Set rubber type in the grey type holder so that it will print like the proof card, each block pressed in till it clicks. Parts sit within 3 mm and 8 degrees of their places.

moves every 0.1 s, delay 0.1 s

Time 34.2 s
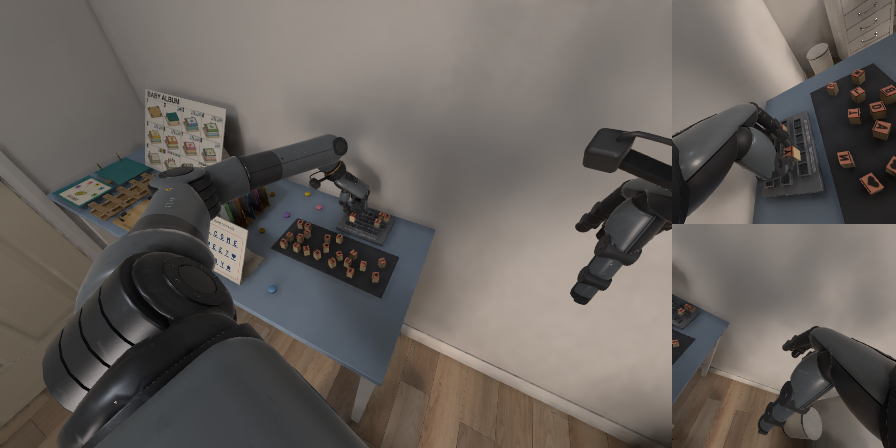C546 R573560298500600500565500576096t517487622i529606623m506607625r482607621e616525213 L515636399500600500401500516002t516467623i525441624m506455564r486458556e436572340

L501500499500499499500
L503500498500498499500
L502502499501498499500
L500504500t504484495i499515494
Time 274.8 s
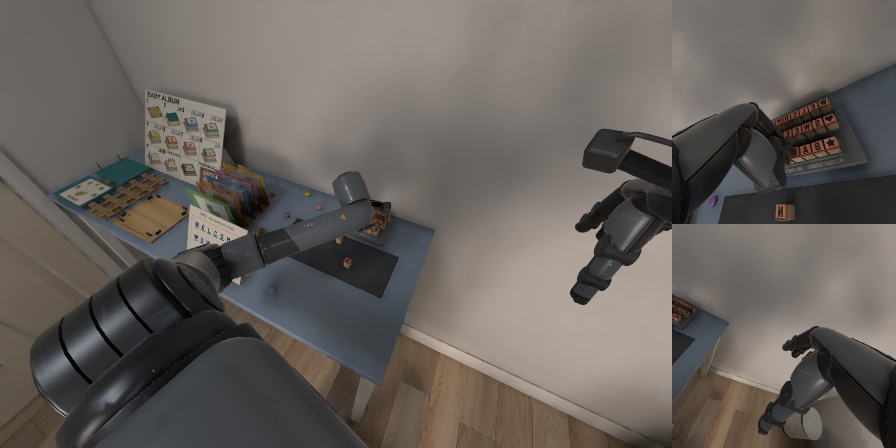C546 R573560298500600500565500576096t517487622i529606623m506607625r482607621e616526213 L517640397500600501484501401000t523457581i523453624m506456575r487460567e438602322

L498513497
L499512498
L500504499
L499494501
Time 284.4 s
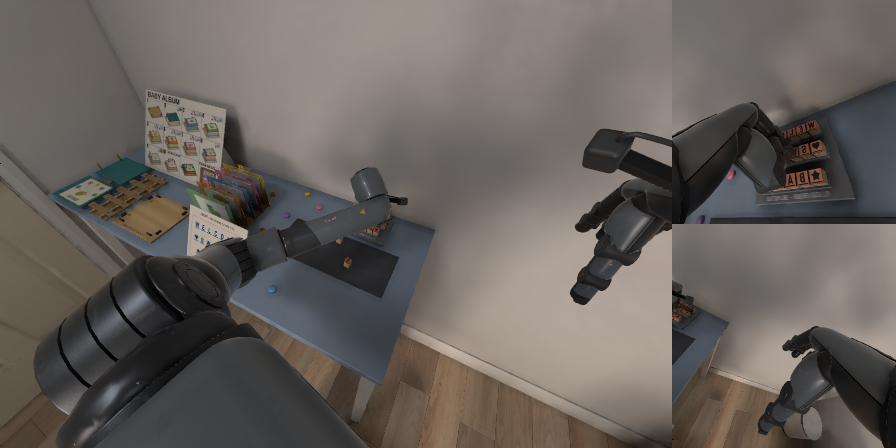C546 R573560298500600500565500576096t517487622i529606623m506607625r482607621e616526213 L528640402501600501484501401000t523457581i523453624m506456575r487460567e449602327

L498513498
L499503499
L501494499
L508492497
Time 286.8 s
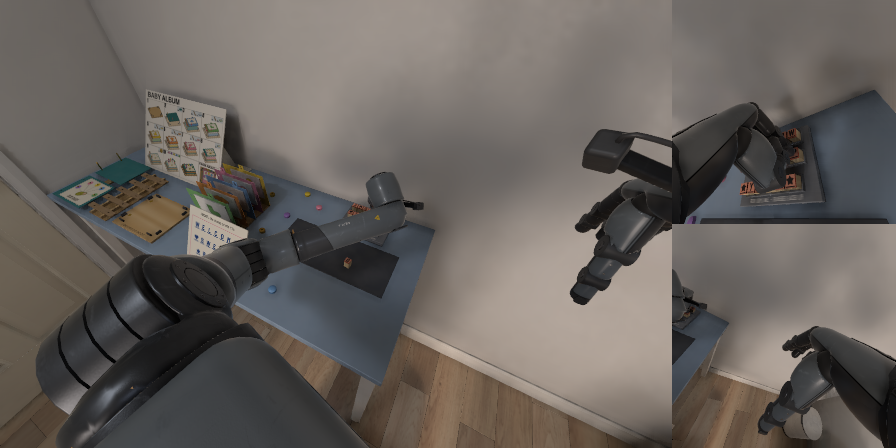C546 R573560298500600500565500576096t517487622i529606623m506607625r482607621e616526213 L537640397501600501484501401000t523457581i523453624m506456575r487460567e454603327

L498513499
L498503500
L500494502
L506490512
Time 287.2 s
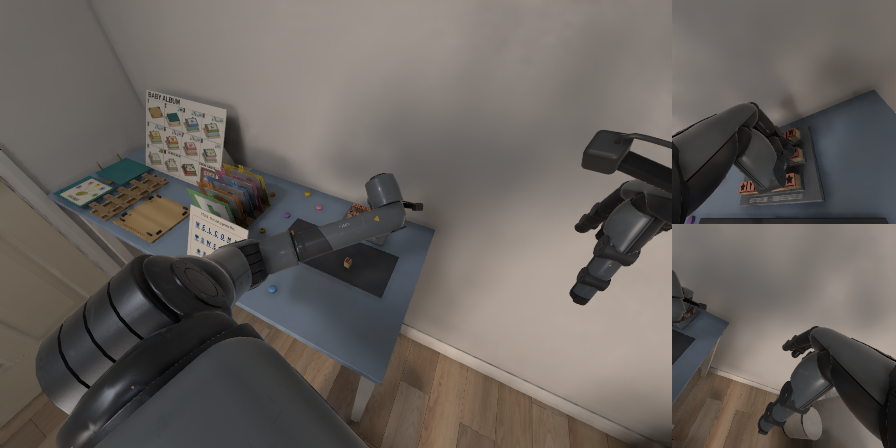C546 R573560298500600500565500576096t517487622i529606623m506607625r482607621e616526213 L536640397500600500484500401000t523457581i523453624m506456575r487460567e454603327

L511489521
L510495519
L507501512
L503505506
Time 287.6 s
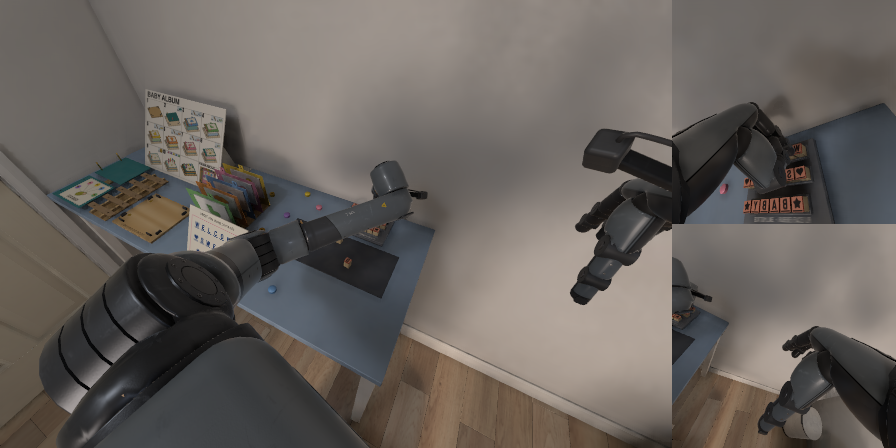C546 R573560298500600500565500576096t517487622i529606623m506607625r482607621e616525213 L540637404500600499484499401000t523457581i523453624m506456575r487460567e461600330

L500507502
L499508499
L499509498
L499509499
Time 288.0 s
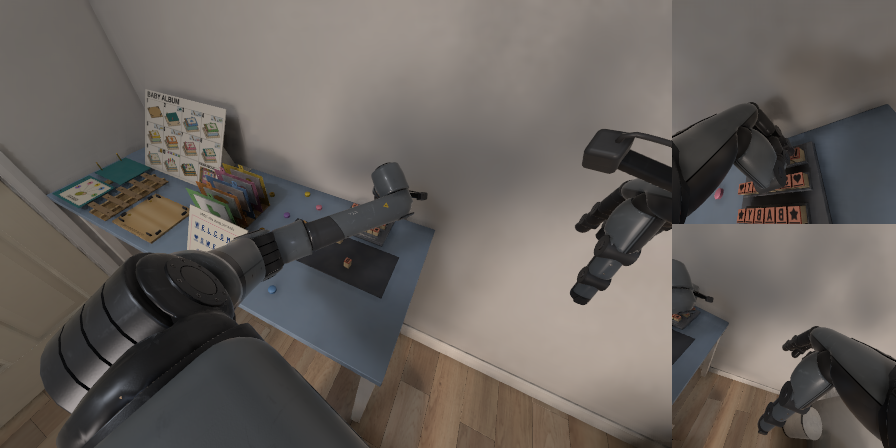C546 R573560298500600500565500576096t517487622i529606623m506607625r482607621e616526213 L541640405500600500484500401000t523457581i523453624m506456575r487460567e461601329

L499512498
L499513498
Le497501500
L499503499
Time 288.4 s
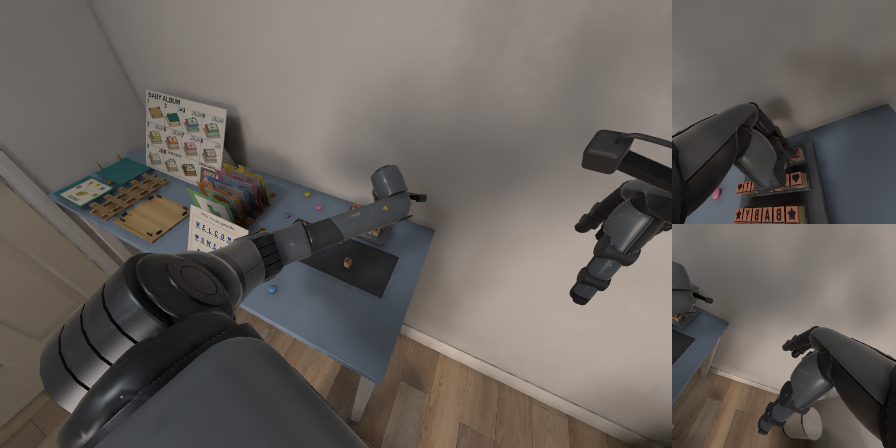C546 R573560298500600500565500576096t517487622i529606623m506607625r482607621e616526213 L541641405501600501484501401000t523457581i523453624m506456575r487460567e461601330

L498494501
L493492505
L487493508
L489499505
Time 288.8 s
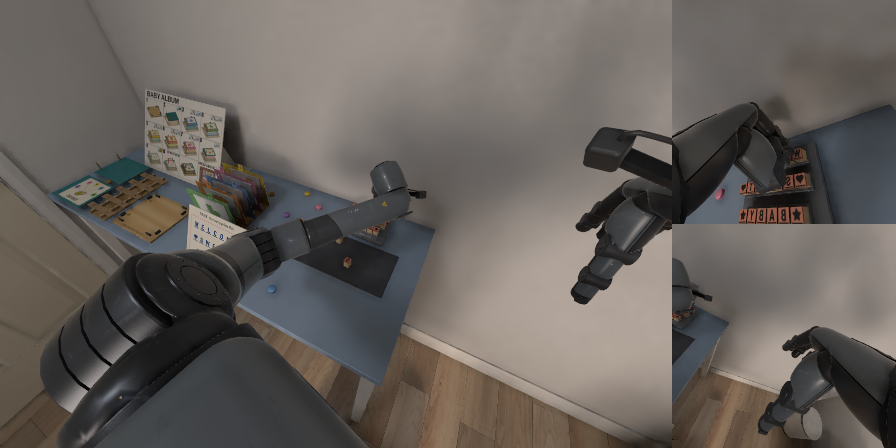C546 R573560298500600500565501576096t517487622i529606623m506607625r482607621e616525212 L538638406500600500484500401000t523456581i524453624m506456575r487460567e459599330

L495504502
L499509499
L500510499
L499509499
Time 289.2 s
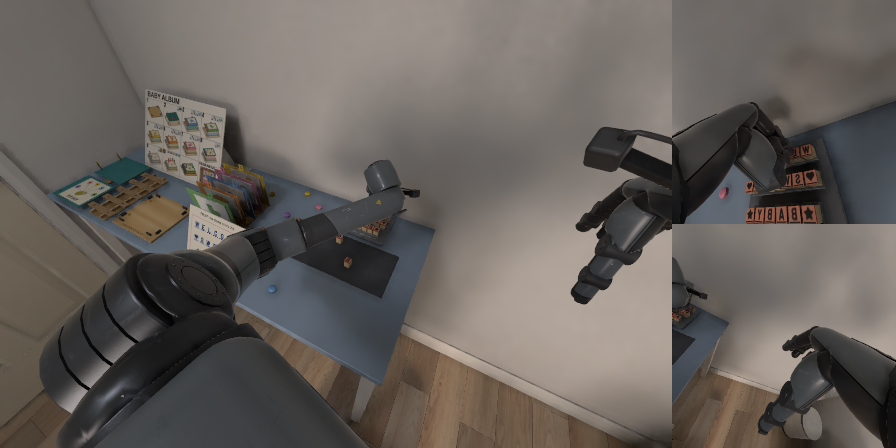C546 R573560298500600500565500576096t517487622i529606623m506607625r482607621e616525213 L536640407500600500484500401000t523456581i523453624m506456575r487460567e458600330

L498512498
L498513498
L499512498
L500503499
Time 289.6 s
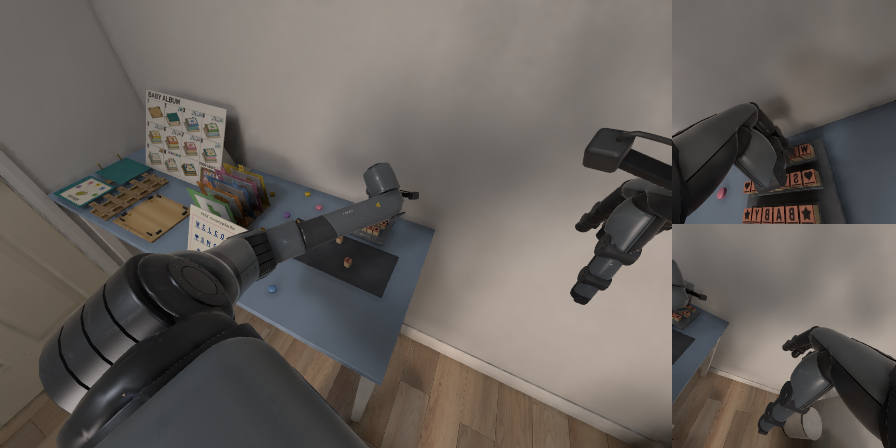C546 R573560298500600500565500576096t517487622i529606623m506607625r482607621e616526213 L537640407501600501484501401000t523457581i523453624m506456575r487460567e458600330

L500494500
L500492501
hold
hold
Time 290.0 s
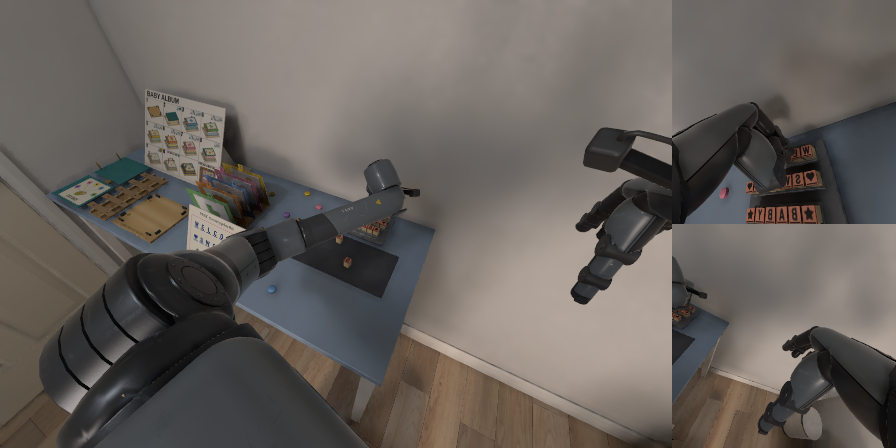C546 R573560298500600500565500576096t517487622i529606623m506607625r482607621e616525212 L536638407500600500484500401000t523456581i524453624m506456575r487460567e458599330

hold
L492499505
L485499509
L488502506
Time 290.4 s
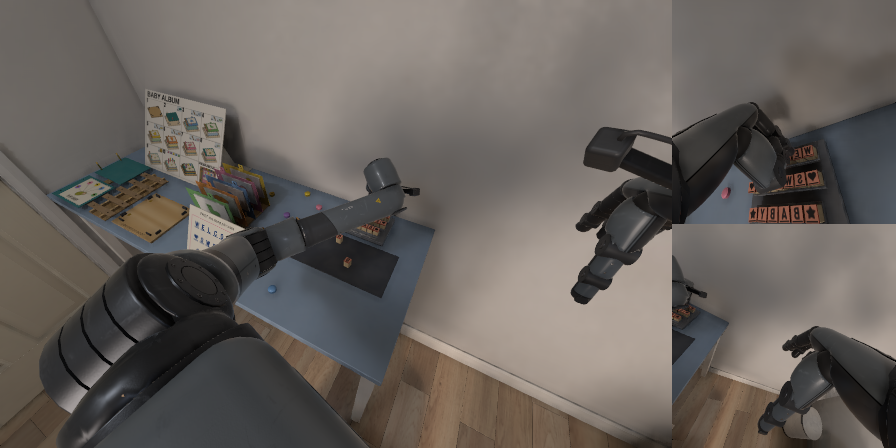C546 R573560298500600500565500576096t517487622i529606623m506607625r482607621e616525213 L534638408500600500484500401000t523456581i524453624m506456575r487460567e456599330

L496505502
L499508499
L500509498
L500509499
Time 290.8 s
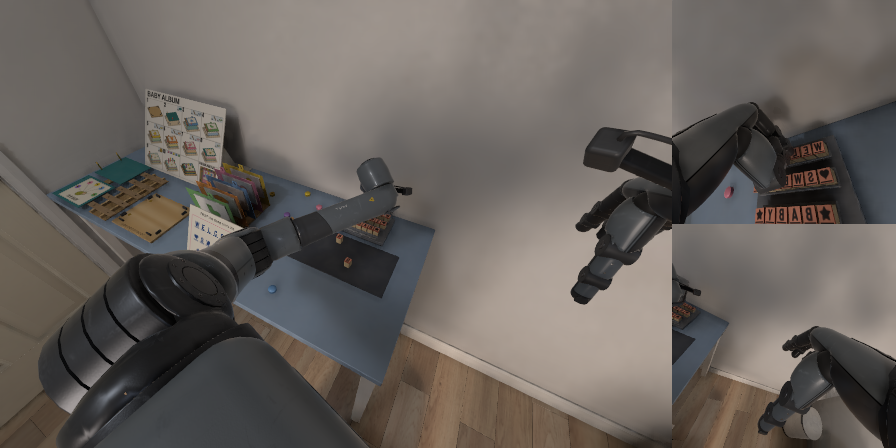C546 R573560298500600500565500576096t517487622i529606623m506607625r482607621e616525213 L532640409500600500484500401000t523456581i523453624m506456575r487460567e456600330

L499512498
L499513498
L499512498
L500503499e498497502
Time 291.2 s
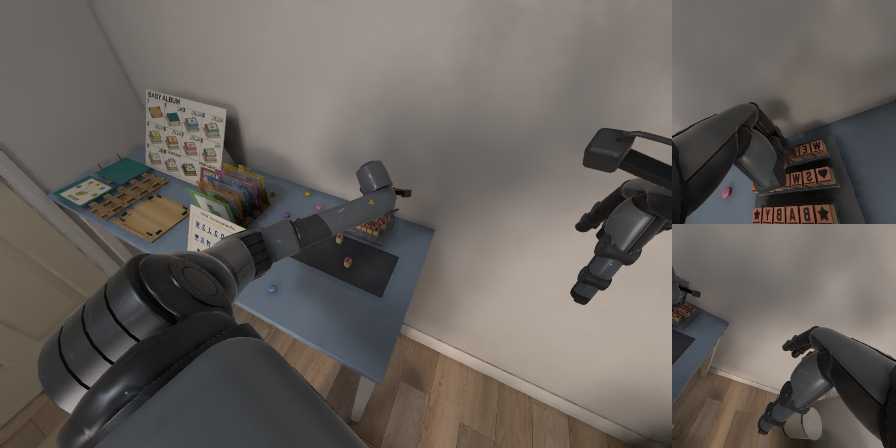C546 R573560298500600500565500576096t517487622i529606623m506607625r482607621e616526213 L532640410501600501484501401000t523457581i523453624m506456575r487460567e456600330

L499494501
L493491505
L486493508
L488500505
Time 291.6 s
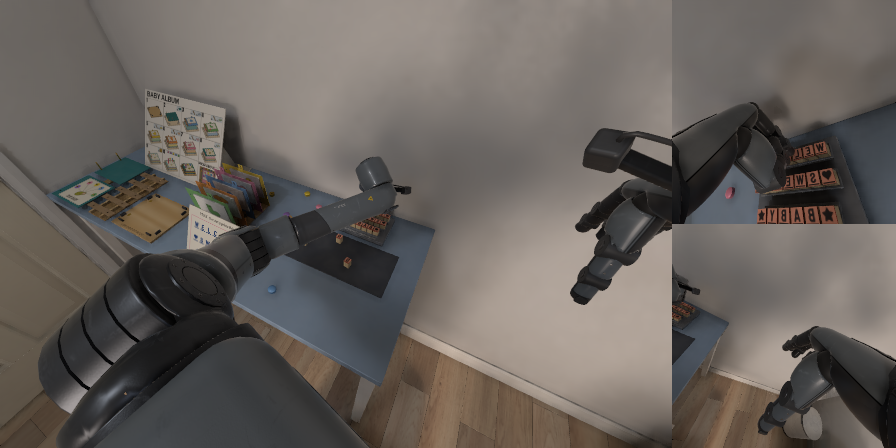C546 R573560298500600500565501576096t517487622i529606623m506607625r482607621e616525212 L530638410500600500484500401000t523456581i523453624m506456575r487460567e453598330

L496504502
L500508500
L500510499
L499509498
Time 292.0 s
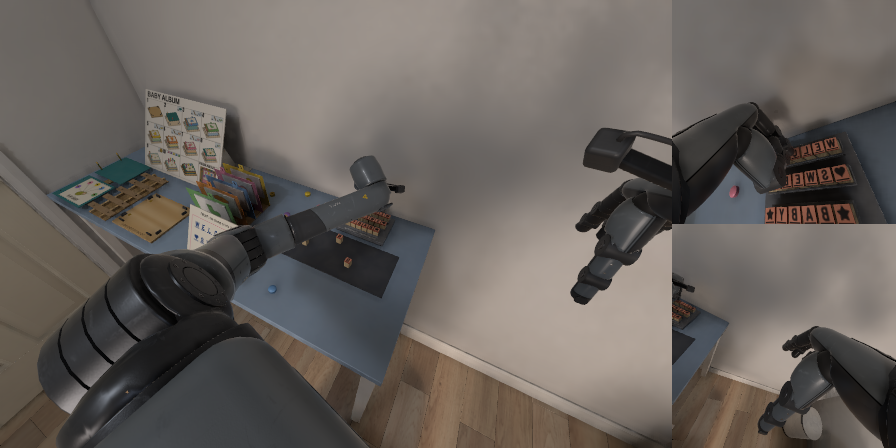C546 R573560298500600500565500576096t517487622i529606623m506607625r482607621e616525213 L528640411500600500484500401000t523457581i523453624m506456575r487460567e453599330

L499511497
L499513498
hold
L499503499
